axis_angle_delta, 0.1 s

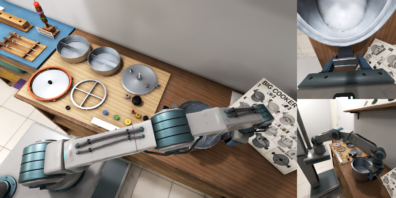R 445 -608 927, 0 -14 -99, 100 -1 0, 66. Base. Camera 100 -247 1626, 46 7 -88, 36 -93 11

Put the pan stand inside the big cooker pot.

position: -0.1 0.1 4.1
base: 0.0 0.0 0.0
